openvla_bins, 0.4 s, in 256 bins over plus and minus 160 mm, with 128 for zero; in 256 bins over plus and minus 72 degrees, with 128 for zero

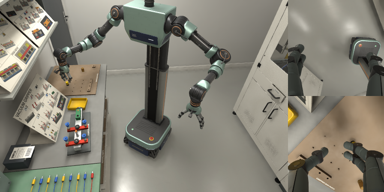R -621 -132 1543, -5 73 69, -82 -42 38, 32, tips 0 -25 146, 12 24 147, -12 24 146. L 292 156 1193, -1 75 67, -86 -35 38, 126, tips 0 75 145, 12 -74 147, -12 -74 147. Base. Camera 1046, 1 -75 -66

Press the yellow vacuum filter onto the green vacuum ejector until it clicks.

128 128 128 128 128 128 65 128 128 128 128 128 128 128 128 128 128 128 128 128 128 128 255 128 128 128 128 128 128 128 128 128 123 122 123
